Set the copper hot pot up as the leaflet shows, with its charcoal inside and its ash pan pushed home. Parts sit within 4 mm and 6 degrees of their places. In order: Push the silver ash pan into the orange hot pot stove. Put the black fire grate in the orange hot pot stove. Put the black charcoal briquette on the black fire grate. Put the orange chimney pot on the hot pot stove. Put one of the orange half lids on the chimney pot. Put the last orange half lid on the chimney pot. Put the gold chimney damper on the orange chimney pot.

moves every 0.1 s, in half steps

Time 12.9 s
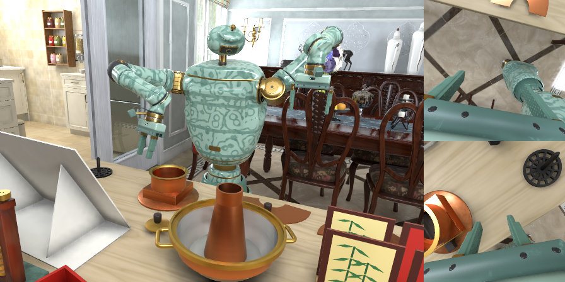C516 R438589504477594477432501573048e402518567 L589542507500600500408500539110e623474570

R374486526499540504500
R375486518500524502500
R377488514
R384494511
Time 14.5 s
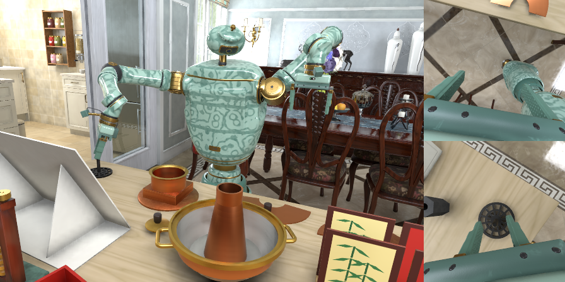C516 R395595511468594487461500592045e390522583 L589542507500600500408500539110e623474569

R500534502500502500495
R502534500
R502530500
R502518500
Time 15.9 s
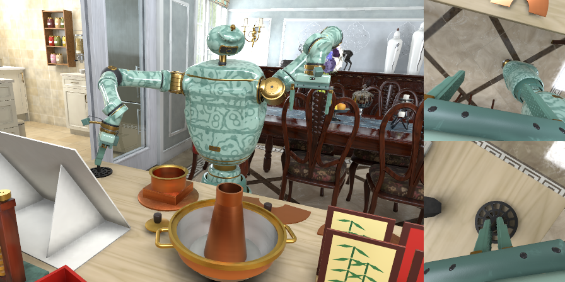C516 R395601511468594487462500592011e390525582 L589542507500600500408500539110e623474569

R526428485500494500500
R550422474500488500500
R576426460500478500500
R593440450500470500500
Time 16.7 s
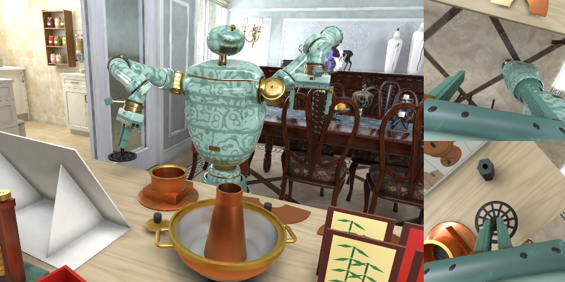C516 R426578493474594478434500575011e404513566 L589542507501600500408500539110e623474569

R609470440498466500500e566498442
R609470442498466500500
R607474441498468498500
R607476441498470498500
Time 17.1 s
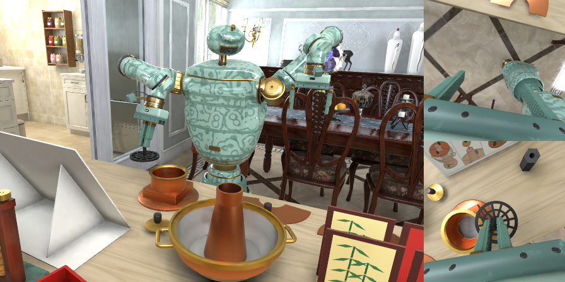C516 R449572480480594473418500557011e419512554 L589542507501600500408500539110e623474569

R602486445500470500500
R591498451500470500500
R561516466498480500500
R531528482
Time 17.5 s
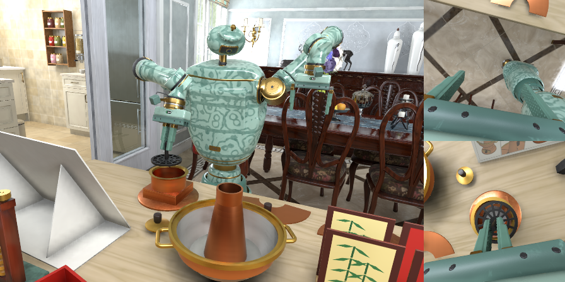C516 R468572469486594470409500541011e435515546 L590542507500600500408500539110e623474569

R509520493498498500500
hold
hold
R500498502
hold
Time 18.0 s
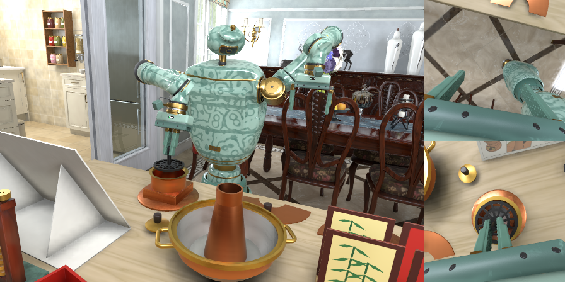C516 R469575468487594469408500540011e436516545 L589542507500600500408500539110e623474569

hold
hold
R498498502
hold
R500498502
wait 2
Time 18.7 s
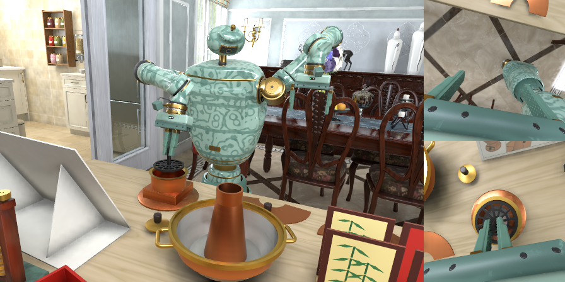C516 R469575468487594469408500540011e436517545 L589542507500600500408500539110e623474569

R500510502
R499520504
R499526504
R500526502
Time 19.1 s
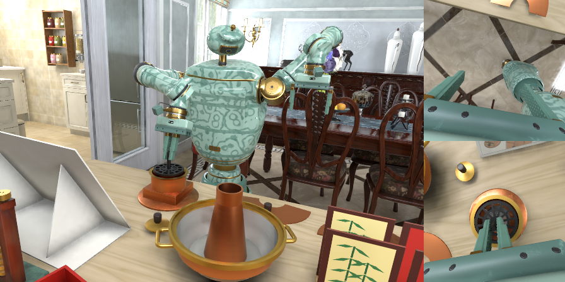C516 R469580469487594469408500540011e436518545 L589542507500600500408500539110e623474569

R500532500
R500536500
R502538502
R502534502
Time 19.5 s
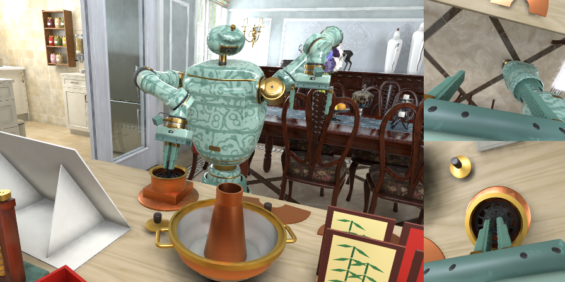C516 R469588469487594469408500540011e436523544 L589542507500600500408500539110e623474569

R500530502
R500522500
R500512502
hold
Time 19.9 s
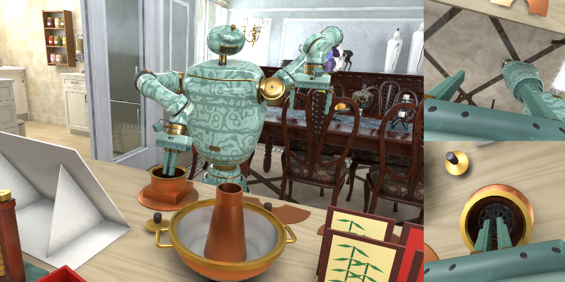C516 R469592468486594469408500540011e436526544 L589542507500600500408500539110e623474569

hold
hold
R500500500500500500521
hold
hold
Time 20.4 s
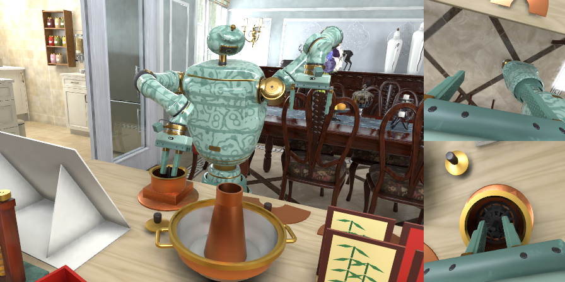C516 R469592469486594469408500540030e436526544 L589542507500600500408500539110e623474569

hold
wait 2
R500476502
R500452502500500500504
R498430502
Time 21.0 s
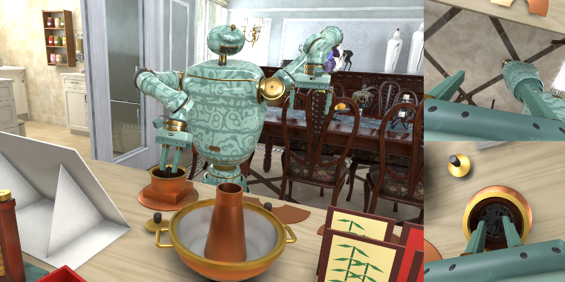C516 R469589469486594469408500540032e436523544 L589542507500600500408500539110e623474569

R486426500498500502509
R448448499494502503500
R405478500492502503506e432494527
R381502501490502503500
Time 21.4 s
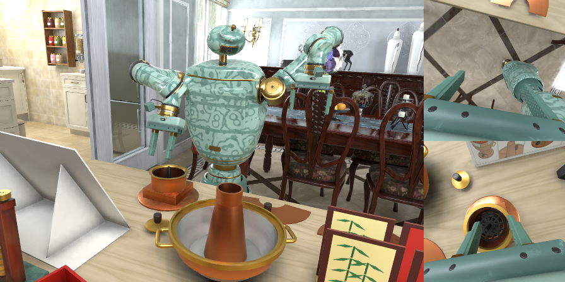C516 R462577469485593466409500540051e428517548 L590542507500600500408500539110e623474569

R379514502489502505507
R381518503491502505500
R381516503491502505507
R379516502489502505500
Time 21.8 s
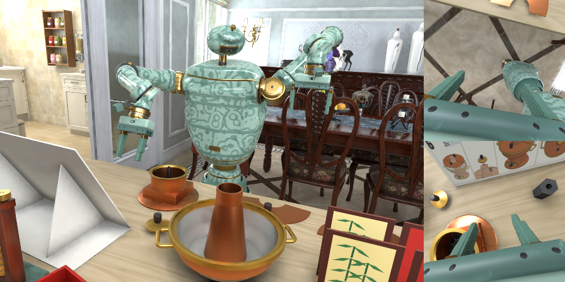C516 R433580469482589459409500541064e413520556 L589542507500600500408500539110e623474569

R379518502489502505506
R381518503489502505500
R383520501489502505507
R391526502491502505500
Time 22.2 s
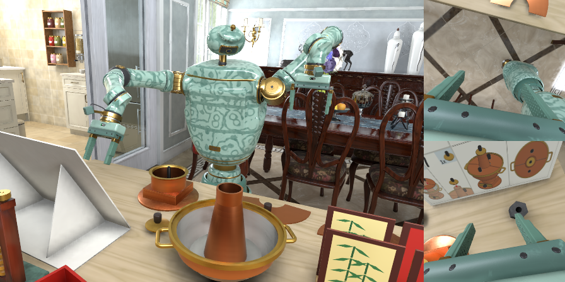C516 R411584469479586454409500542078e403525564 L589542507500600500408500539110e623474569

R409530502491502505500
R439534500491502505500
R466532500
R488520500
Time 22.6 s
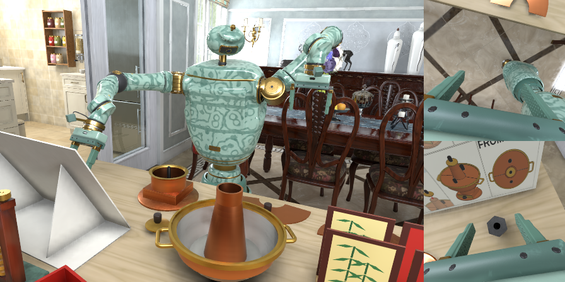C516 R394591470476583449410500543077e399530568 L589542507500600500408500539110e623474569

R498506502498500500503
hold
hold
hold
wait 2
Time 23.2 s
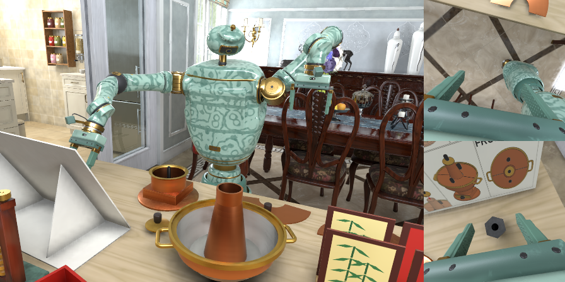C516 R393592470476582448410500543080e399531568 L589542507500600500408500539110e623474569

hold
hold
R500498500
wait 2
R502498500
R502500500500500500496
R502512498500496502500
R502526498500490502497
